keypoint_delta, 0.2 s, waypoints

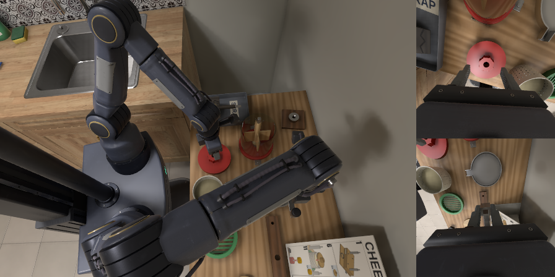R 138 628 154, 0 100 0, 100 0 3, 21. L -69 784 363, 2 100 2, 27 1 -96, 70. Base. Camera 886, -10 89 45, 99 11 0

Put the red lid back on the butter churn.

R500500500521499501478499499 L498511499493500498495501498 B500500500
